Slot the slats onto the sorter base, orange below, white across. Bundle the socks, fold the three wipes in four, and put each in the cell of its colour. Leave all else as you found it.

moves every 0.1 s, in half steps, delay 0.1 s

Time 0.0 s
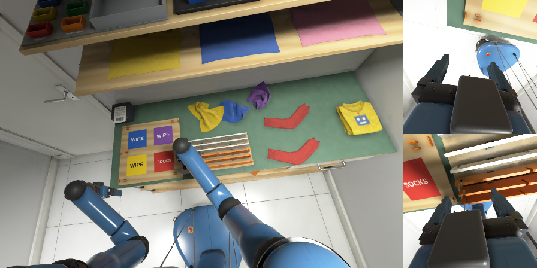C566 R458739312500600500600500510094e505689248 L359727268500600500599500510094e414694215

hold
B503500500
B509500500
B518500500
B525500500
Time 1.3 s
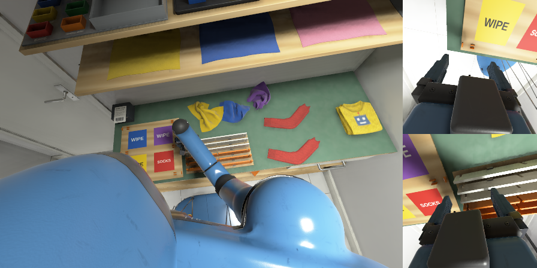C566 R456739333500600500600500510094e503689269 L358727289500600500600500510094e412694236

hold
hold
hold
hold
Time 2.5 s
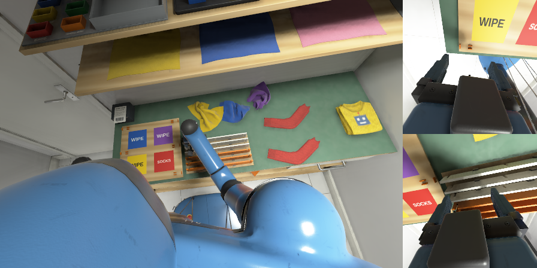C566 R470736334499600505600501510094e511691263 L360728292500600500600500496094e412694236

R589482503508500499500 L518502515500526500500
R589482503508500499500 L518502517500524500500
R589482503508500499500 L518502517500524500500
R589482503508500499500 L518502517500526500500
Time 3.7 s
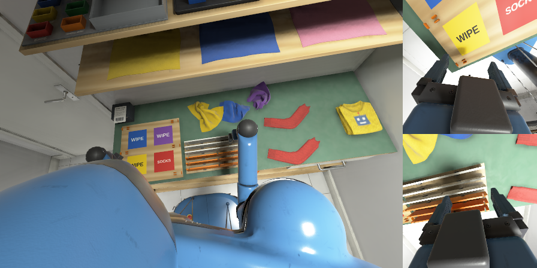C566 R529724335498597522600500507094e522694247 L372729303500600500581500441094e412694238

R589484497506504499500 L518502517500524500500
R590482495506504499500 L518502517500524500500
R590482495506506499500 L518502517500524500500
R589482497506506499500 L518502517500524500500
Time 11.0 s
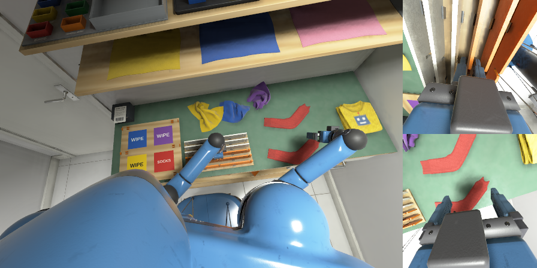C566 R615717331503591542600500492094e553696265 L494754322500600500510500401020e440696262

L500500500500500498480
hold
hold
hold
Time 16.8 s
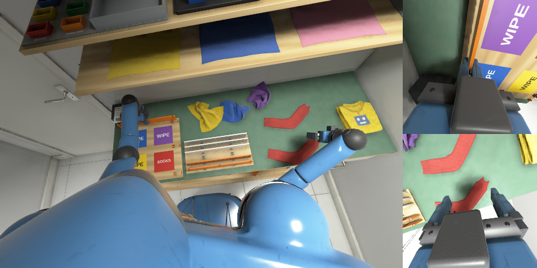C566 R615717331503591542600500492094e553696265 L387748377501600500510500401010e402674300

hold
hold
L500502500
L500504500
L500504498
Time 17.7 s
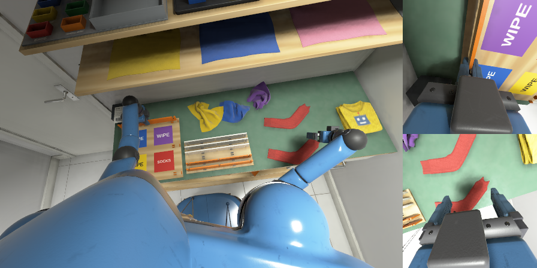C566 R615717331503591542600500492094e553696265 L387750376501600500510500401010e402674300

L500510498
L500510500
L500510500
L500510500
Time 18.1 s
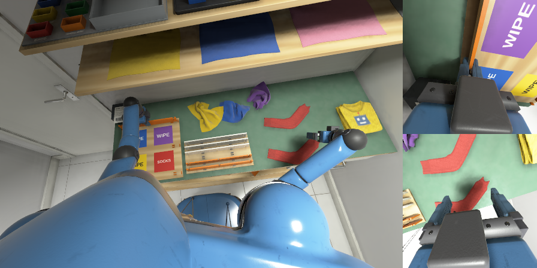C566 R616717331503591542600500492094e553696265 L387753376500600500510500401010e402673301

L500512500
L498512500
L498508500
L500508498
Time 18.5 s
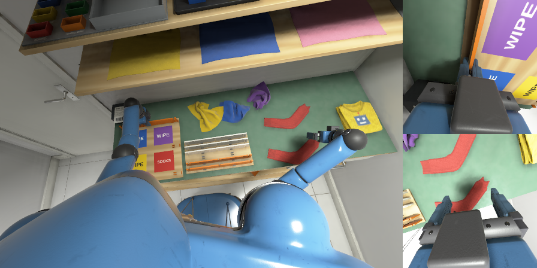C566 R615717331503590542600500492094e553696265 L387754377501600500510500401010e401672302

L500510498
L500500500500500500500
hold
hold
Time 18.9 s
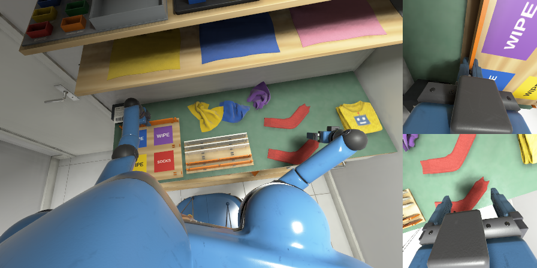C566 R615717331503591542600500492094e553696265 L387754377501600500511500401010e401673301

hold
hold
hold
L500500500500500502510
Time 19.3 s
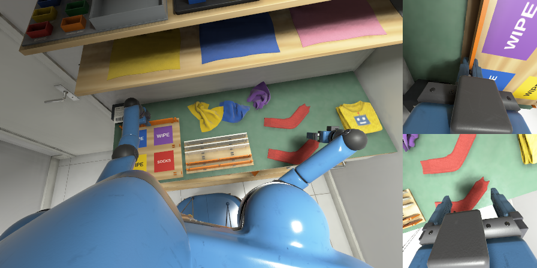C566 R615717331503591542600500492094e553696265 L387754377501600500511500401010e401673301

L500500498
hold
hold
hold
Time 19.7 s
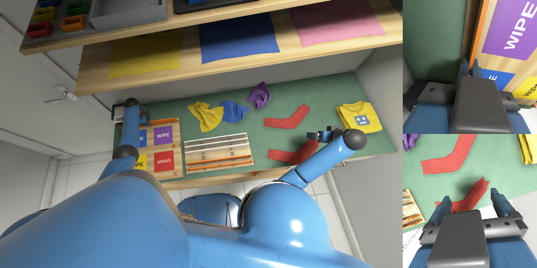C566 R615717331503591542600500492094e553696265 L387754376500600500511500401020e402673301

hold
hold
hold
L500486500
L500470500
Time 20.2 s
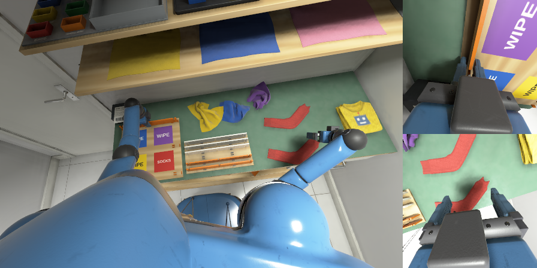C566 R615717331503591542600500492094e553696265 L387752376500600500510500401020e402674300

L500452500
L505440497
L527442484
L551454469
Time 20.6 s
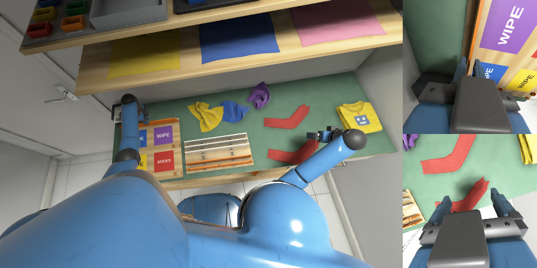C566 R615717331503591542600500492094e553696265 L391740374500600501510501401020e404678296

L567474458
L578492453
L580500453
L580502453
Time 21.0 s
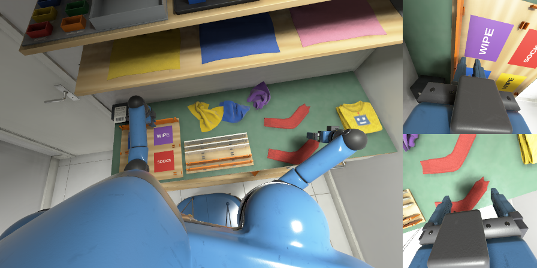C566 R616717331503591542600500492094e553696265 L406738366500600501510501401020e411688286

L580502453
L580500453
L578500453
L578500453
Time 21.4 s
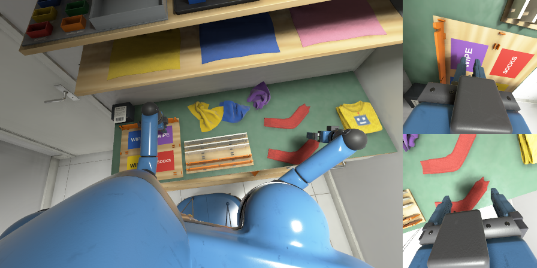C566 R615717331503591542600500492094e553696265 L423738355500600501511501401020e418693276

L580500453
L578500453
L578500453
L578500453
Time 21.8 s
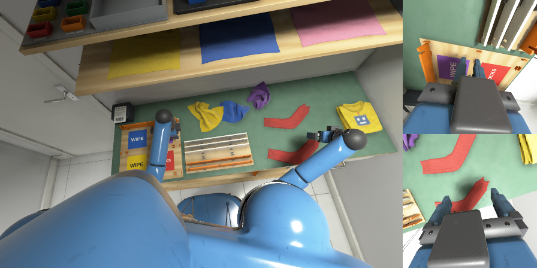C566 R615717331503591542600500492094e553696265 L443738344500600501511501401020e423697269

L578500453
L580500453
L580500453
L578500455
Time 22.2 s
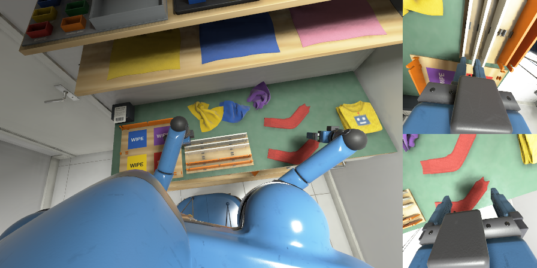C566 R615717331503591542600500492094e553696265 L459738335500600501511501401020e428698263

L578500455
L578500453
L578498453
L578498453
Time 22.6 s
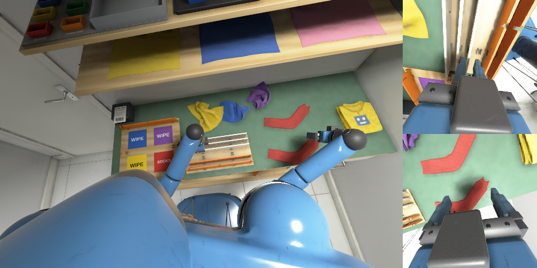C566 R615717331503591542600500492094e553696265 L478738323500600501511501401020e433698260

L578500453
L575502457
L560516467
L540532476
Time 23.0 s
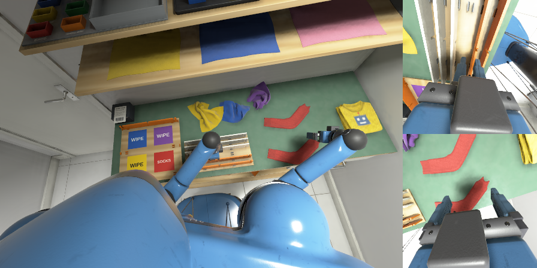C566 R616717331503591542600500492094e553696265 L492740315500600501511501401020e438698258

L520536487
L505530497
L500518500
hold
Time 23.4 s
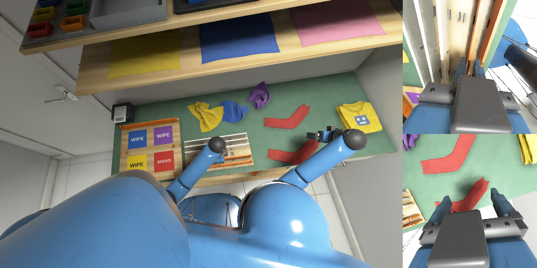C566 R615717331503591542600500492094e553696265 L495746314500600500511500401020e439698257

hold
hold
hold
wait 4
L500514500
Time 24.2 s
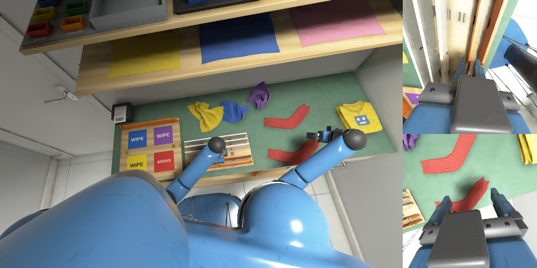C566 R615717331503591542600500492094e553696265 L495746314500600500511500401020e438698257

L498530502
L498536502
L500532502
L500520500
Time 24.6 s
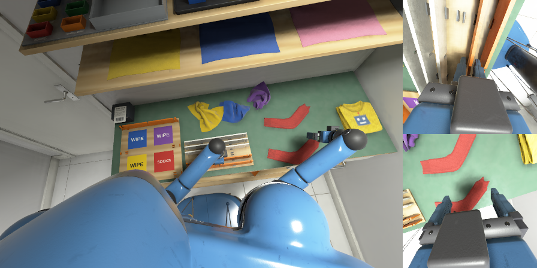C566 R615717331503591542600500492094e553696265 L494754314500600500510500401020e438698257

hold
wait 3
L500500500500500500480
hold
hold
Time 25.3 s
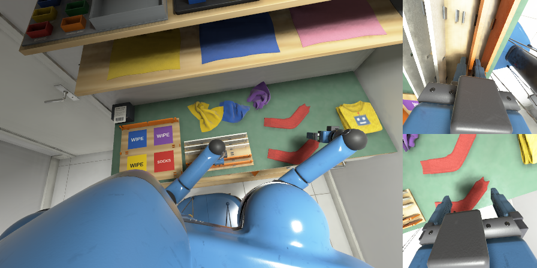C566 R615717331503591542600500492094e553696265 L494754314500600500510500401020e438698257

L500498500
hold
hold
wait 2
L500488500
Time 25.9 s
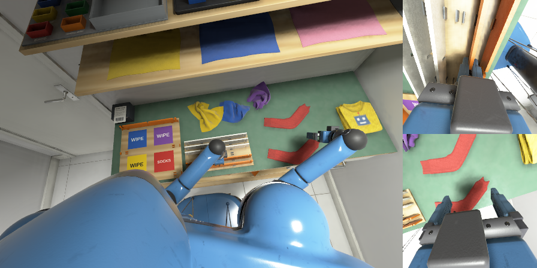C566 R615717331503591542600500492094e553696265 L494754314500600500511500401010e438698257

L500474500
L500458500
L498446500
L492438501
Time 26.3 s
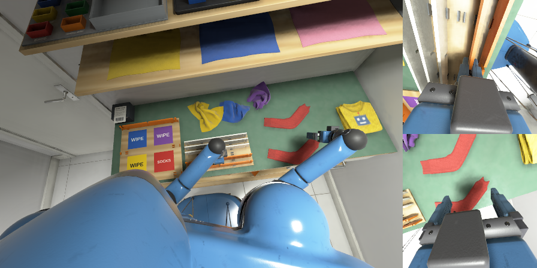C566 R615717331503591542600500492094e553696265 L494747314500600500510500401010e438698257

L480440501
L455460501
L433486502
L424498505
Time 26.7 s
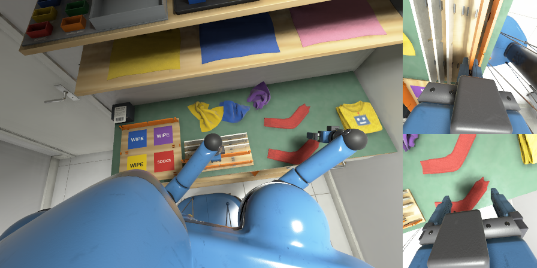C566 R616717331503591542600500492094e553696265 L485737314501600500510500401010e434699256

L424500505
L424500505
L424500505
L424500505
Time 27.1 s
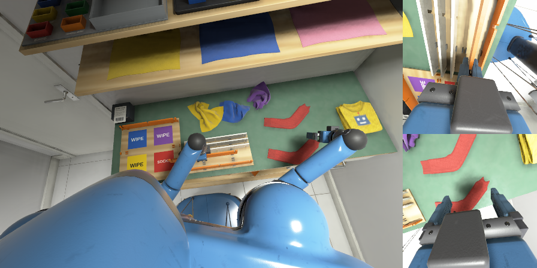C566 R615717331503591542600500492094e553696265 L468737316501600500510500401010e426702252

L424500505
L424500505
L422500504
L424500505
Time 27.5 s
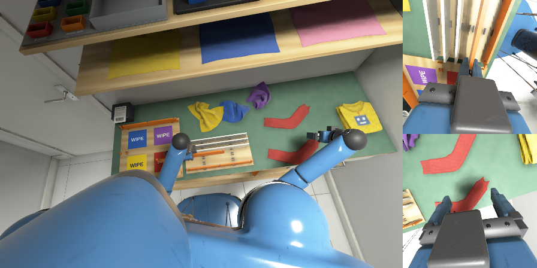C566 R615717331503591542600500492094e553696265 L451737317501600500510500401010e420703247

L424500505
L426500509
L426502511
L426504519
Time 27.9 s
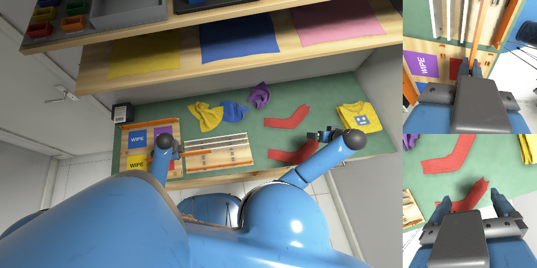C566 R615717331503591542600500492094e553696265 L437737318501600500510500401010e417703244

L429504526
L431504528
L431506528
L429504528
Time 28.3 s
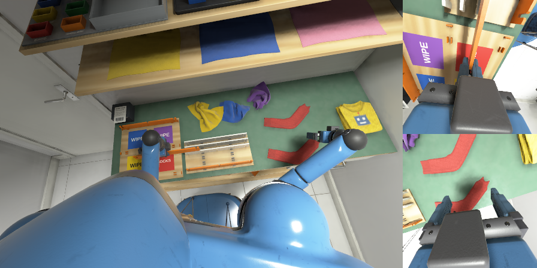C566 R615717331503591542600500492094e553696265 L421738323501600500510500401010e415703248

L429504530
L431506528
L431504528
L431504528
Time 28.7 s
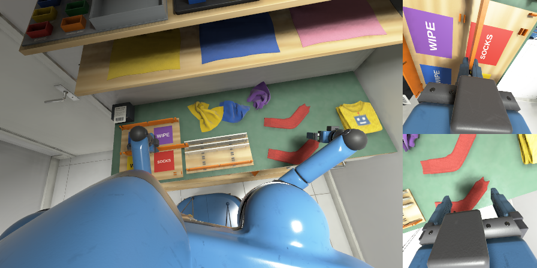C566 R615717331503591542600500492094e553696265 L405740330501600500510500401010e412702254

L433508528
L448520521
L468534511
L487534506
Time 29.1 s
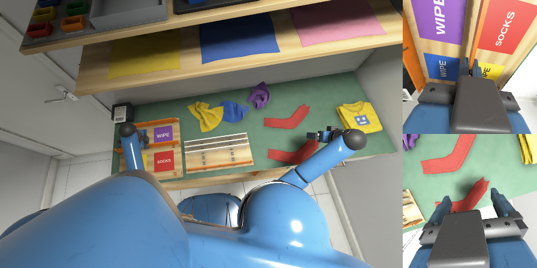C566 R615717331503591542600500492094e553696265 L392745335501600500510500401010e409700259

L498526502
hold
L500504498
L500500500
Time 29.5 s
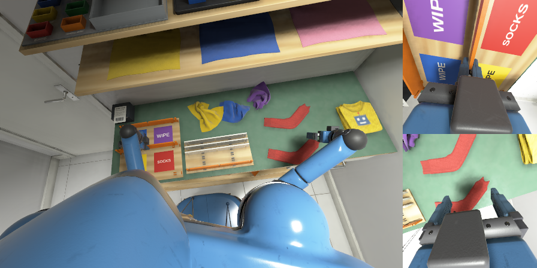C566 R615717331503591542600500492094e553696265 L391748335500600500510500401010e409701258

hold
hold
hold
L500502500
L500506500
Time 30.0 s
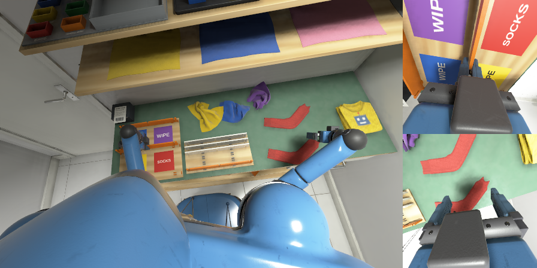C566 R615717331503591542600500492094e553696265 L391749335500600500511500401010e409701258

L498508500
L498510498
L500510498
L500510500
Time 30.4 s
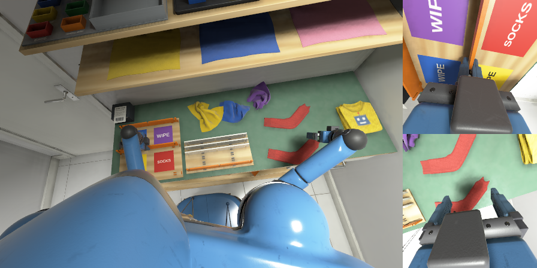C566 R615717331503591542600500492094e553696265 L391751335500600500511500401010e409701258

L500510500
L500510500
L500512500
L498512500
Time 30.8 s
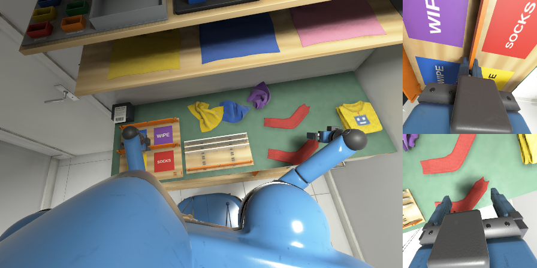C566 R616717331503591542600500492094e553696265 L392753335500600500510500401010e409701258

L496512499
L498500500
hold
hold
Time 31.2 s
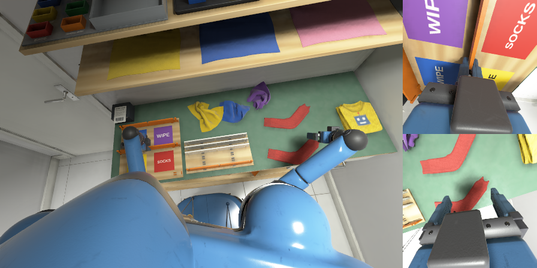C566 R616717331503591542600500492094e553696265 L392753335500600500511500401010e409701258

hold
hold
hold
hold
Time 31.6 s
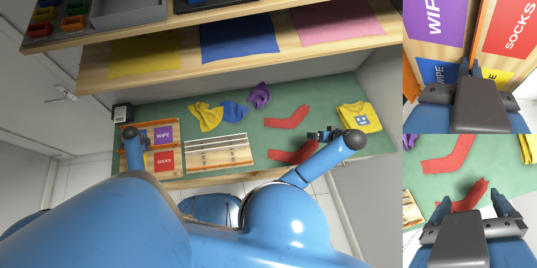C566 R616717331503591542600500492094e553696265 L392753335500600500511500401010e409701258

L498502500
L498506500
L498508500
L498510500
L498514500
hold
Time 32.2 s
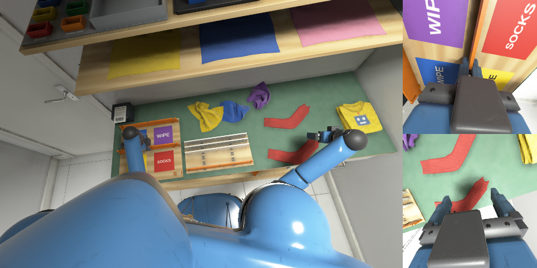C566 R616717331503590542600500492094e553696265 L392754335501600500511500401010e409701258

L498500500500500500500
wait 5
L500500500500500500510
hold
hold
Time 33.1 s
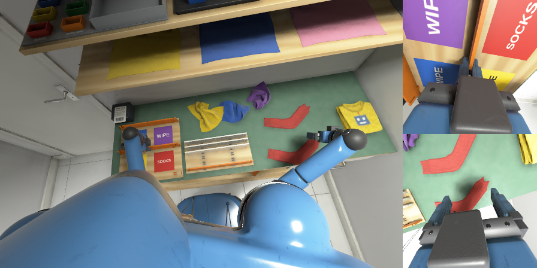C566 R615717331503591542600500492094e553696265 L392754335501600500510500401010e409701258

hold
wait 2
L500500500
hold
hold
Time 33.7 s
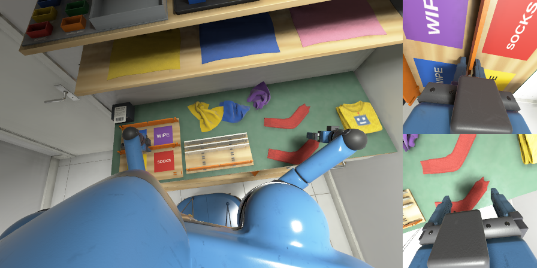C566 R615717331503591542600500492094e553696265 L391754335501600500511500401020e409701257

L500486500
L500468500
L502450498
L509440497
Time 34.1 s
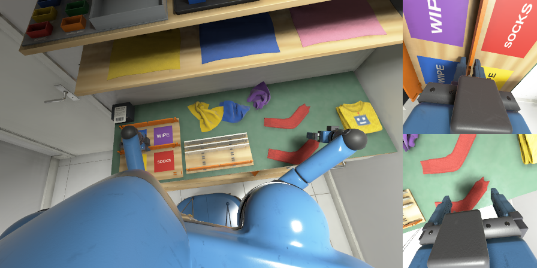C566 R615717331503591542600500492094e553696265 L392748335501600500511500401020e409701258

L534448489
L564462481
L581480476
L587494473
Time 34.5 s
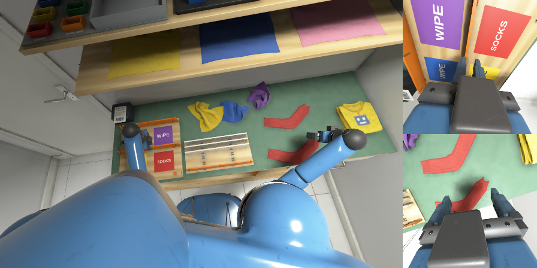C566 R615717331503591542600500492094e553696265 L404739332500600501510501401020e412702255

L589500473
L589502475
L589502475
L589500473
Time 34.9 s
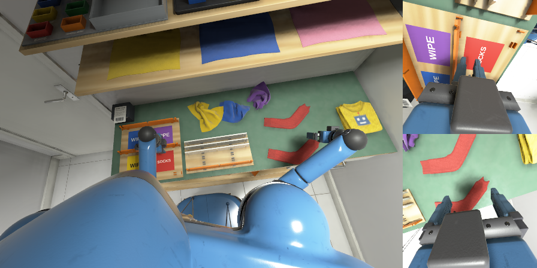C566 R615717331503591542600500492094e553696265 L424739326500600501511501401020e416703249

L589500473
L589500473
L589500475
L589500475
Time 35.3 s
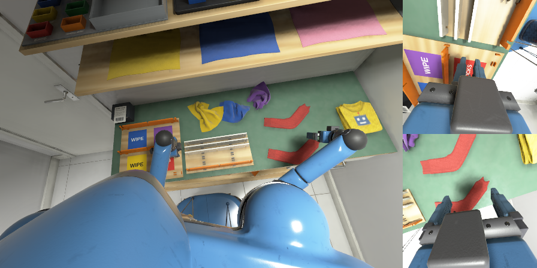C566 R615717331503591542600500492094e553696265 L446739320500600501511501401020e419703247

L589500475
L589500475
L589500473
L591500473
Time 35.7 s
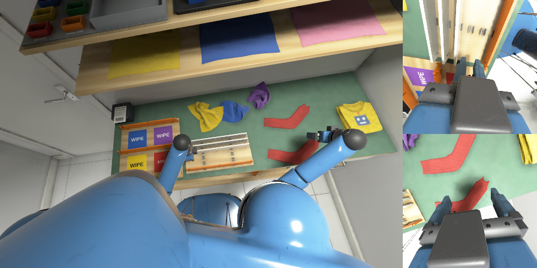C566 R615717331503591542600500492094e553696265 L463739315500600501511501401020e423703248

L591500475
L589500475
L589498475
L584500476
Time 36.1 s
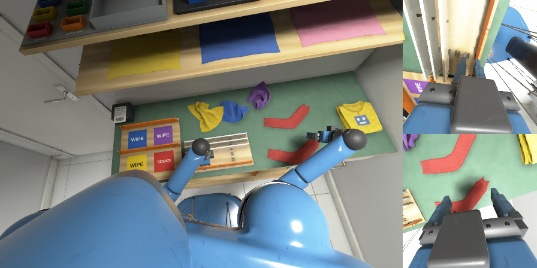C566 R615717331503591542600500492094e553696265 L483739309500600501511501401020e431701251

L572512481
L555522484
L529528492
L507528497
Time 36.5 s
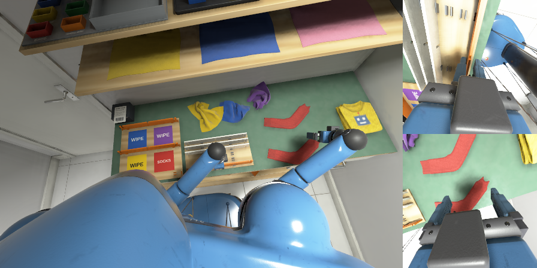C566 R616717331503591542600500492094e553696265 L495744306500600500511500401020e436699253

L498518498
L498506500
hold
hold
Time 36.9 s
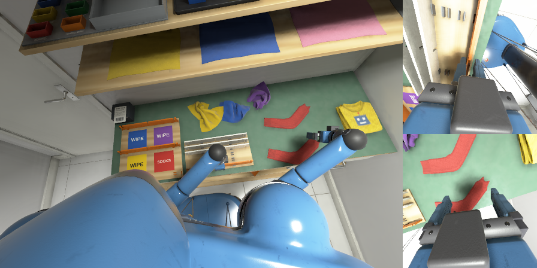C566 R615717331503591542600500492094e553696265 L495746305501600500511500401020e436700253

hold
L500516500
L500530502
L500536502
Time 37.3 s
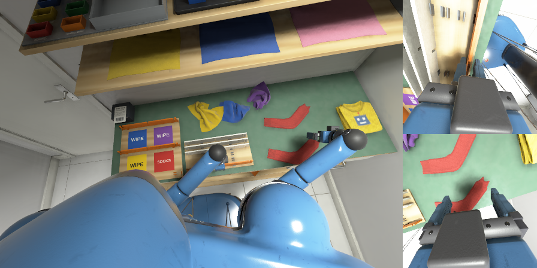C566 R615717331503591542600500492094e553696265 L495750306501600500510500401020e436700252

L502532502
L500520500
hold
hold
